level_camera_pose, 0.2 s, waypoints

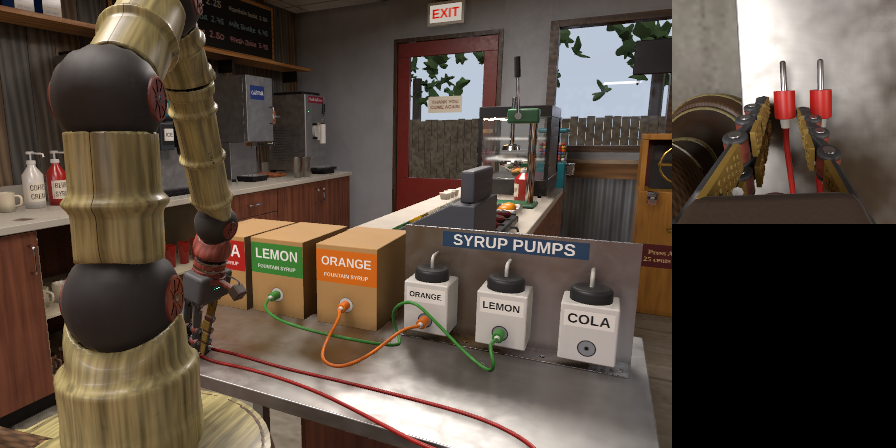R -293 439 978, -22 97 11, 47 1 89, 28. Base. Camera 1264, 0 18 98, 100 1 0
R427610495478597511547501589028 B500500500

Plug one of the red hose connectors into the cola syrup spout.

R427611495478597511547501589000
